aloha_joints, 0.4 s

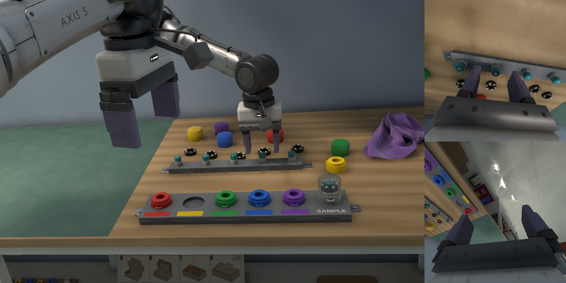R joints 79 11 -83 101 80 -97 89, 446 50 292, 0 0 -100, 0 -100 0, 94. L joints 26 61 -45 88 64 -75 -55, 450 478 57, 0 0 -100, -96 -27 0, 54. Torso joints 461. Base. Camera 772 -411 500, -41 82 -41, 91 40 -11
[0.449, 1.069, -0.781, 1.541, 1.113, -1.308, -0.966, 0.58, 1.376, 0.186, -1.441, 1.756, 1.399, -1.696, 1.547, 1.00, 0.461, 0.000, 0.000, 0.000]

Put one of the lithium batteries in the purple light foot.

[0.442, 1.055, -0.787, 1.522, 1.102, -1.292, -0.971, 0.29, 1.376, 0.187, -1.441, 1.756, 1.399, -1.696, 1.547, 1.00, 0.461, 0.000, 0.000, 0.000]
